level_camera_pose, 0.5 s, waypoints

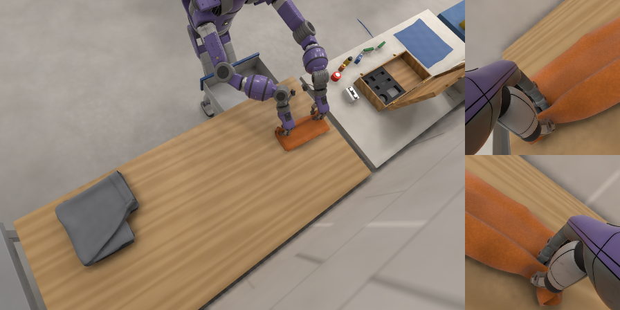R 407 1027 495, 5 100 -8, 48 -9 -87, 9, tips 16 35 125, 21 59 126, 4 58 125, -13 53 122. L 587 1027 590, 4 100 -9, -47 10 88, 10, tips 16 -32 124, 21 -58 126, 4 -57 125, -13 -53 122. Base. Camera 1868, 11 94 31, 99 -12 0
R602757374505600492548491413009t500500500i500500500m500500500r500500500 L647757397504600491453510588010t500500500i500500500m500500500r500500500 B500500500

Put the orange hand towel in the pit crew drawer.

R601748374505600491548490413000t502528488i499482493m501491496r500498500 L646748399504600491452510587000t502474490i499517493m500509496r500503499
